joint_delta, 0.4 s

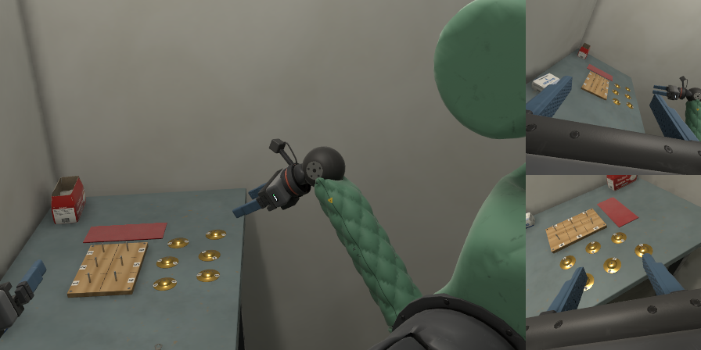R joints 23 9 7 116 -150 82 -19, 839 -290 144, 81 32 -50, 39 -92 4, 78. L joints 25 64 -23 122 -94 20 3, 751 289 262, 70 -71 -7, -67 -69 29, 110. Torso joints 639. Camera -134 575 766, 67 -63 -39, -70 -71 -6

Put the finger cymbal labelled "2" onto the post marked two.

R517478457442427489551500 L501500500501498500503500
